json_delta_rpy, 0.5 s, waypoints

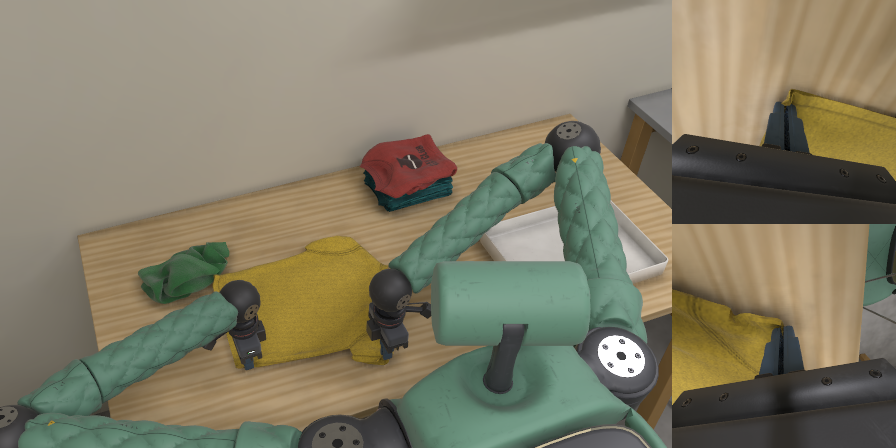R 463 -14 32, 0 0 -100, -100 0 0, 2. L 560 281 14, 0 0 -100, 100 0 0, 3. Base. Camera -457 446 1389, 68 -25 -68, -36 -93 -1

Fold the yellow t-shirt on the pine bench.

{"right": {"position": {"x": -5.9, "y": -4.2, "z": 0.0}, "rotation": {"roll": -0.2, "pitch": 0.2, "yaw": 0.4}, "grip": 0.04}, "left": {"position": {"x": -0.5, "y": 0.2, "z": -2.0}, "rotation": {"roll": 0.0, "pitch": 0.1, "yaw": -0.1}, "grip": 0.03}, "base": {"forward": 0.0, "left": -0.7, "turn_left": 0.0}}
